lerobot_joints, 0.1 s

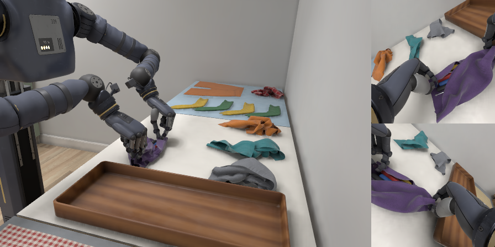R joints 44 42 -73 124 19 -81 74, 455 -102 43, 2 5 -100, 100 7 2, 0, tips 16 41 123, 16 56 125, 7 45 63, -10 43 56, -22 42 51. L joints 52 43 -82 120 22 -67 87, 466 74 34, 0 -24 -97, -100 3 0, 0, tips 16 -40 123, 17 -53 124, 7 -45 63, -10 -43 56, -22 -41 51. Torso joints 660. Base. Camera 781 -744 401, -25 91 -34, 96 28 4
{"right_j1.pos": 44.1, "right_j2.pos": 41.6, "right_j3.pos": -72.8, "right_j4.pos": 124.0, "right_j5.pos": 18.6, "right_j6.pos": -80.5, "right_j7.pos": 73.6, "right_grip.pos": 0, "right_thumb_x.pos": 16.0, "right_thumb_y.pos": 41.2, "right_thumb_z.pos": 123.0, "right_index_x.pos": 16.4, "right_index_y.pos": 56.2, "right_index_z.pos": 124.5, "right_middle_x.pos": 6.8, "right_middle_y.pos": 44.8, "right_middle_z.pos": 62.7, "right_ring_x.pos": -9.9, "right_ring_y.pos": 42.7, "right_ring_z.pos": 55.5, "right_little_x.pos": -22.1, "right_little_y.pos": 42.0, "right_little_z.pos": 51.0, "left_j1.pos": 51.7, "left_j2.pos": 43.0, "left_j3.pos": -82.3, "left_j4.pos": 120.1, "left_j5.pos": 21.6, "left_j6.pos": -67.3, "left_j7.pos": 86.7, "left_grip.pos": 0, "left_thumb_x.pos": 15.9, "left_thumb_y.pos": -40.5, "left_thumb_z.pos": 122.8, "left_index_x.pos": 16.6, "left_index_y.pos": -53.1, "left_index_z.pos": 124.0, "left_middle_x.pos": 6.6, "left_middle_y.pos": -45.4, "left_middle_z.pos": 62.9, "left_ring_x.pos": -9.9, "left_ring_y.pos": -42.8, "left_ring_z.pos": 56.2, "left_little_x.pos": -21.9, "left_little_y.pos": -41.3, "left_little_z.pos": 51.0, "t1.pos": 659.5, "forward.pos": 0.0, "left.pos": 0.0, "turn_left.pos": 0.0}

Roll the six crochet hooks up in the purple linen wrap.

{"right_j1.pos": 44.1, "right_j2.pos": 41.6, "right_j3.pos": -72.8, "right_j4.pos": 123.9, "right_j5.pos": 18.6, "right_j6.pos": -80.5, "right_j7.pos": 73.6, "right_grip.pos": 0, "right_thumb_x.pos": 16.4, "right_thumb_y.pos": 51.0, "right_thumb_z.pos": 119.5, "right_index_x.pos": 18.1, "right_index_y.pos": 45.2, "right_index_z.pos": 120.4, "right_middle_x.pos": 6.8, "right_middle_y.pos": 44.7, "right_middle_z.pos": 62.9, "right_ring_x.pos": -10.0, "right_ring_y.pos": 42.2, "right_ring_z.pos": 55.8, "right_little_x.pos": -21.5, "right_little_y.pos": 41.2, "right_little_z.pos": 51.3, "left_j1.pos": 50.9, "left_j2.pos": 43.3, "left_j3.pos": -82.5, "left_j4.pos": 121.3, "left_j5.pos": 20.6, "left_j6.pos": -68.0, "left_j7.pos": 87.3, "left_grip.pos": 1, "left_thumb_x.pos": 14.9, "left_thumb_y.pos": -31.5, "left_thumb_z.pos": 123.8, "left_index_x.pos": 15.6, "left_index_y.pos": -62.1, "left_index_z.pos": 125.0, "left_middle_x.pos": 6.6, "left_middle_y.pos": -42.4, "left_middle_z.pos": 70.9, "left_ring_x.pos": -9.9, "left_ring_y.pos": -39.8, "left_ring_z.pos": 63.2, "left_little_x.pos": -20.8, "left_little_y.pos": -39.5, "left_little_z.pos": 55.9, "t1.pos": 659.5, "forward.pos": 0.0, "left.pos": 0.0, "turn_left.pos": 0.0}
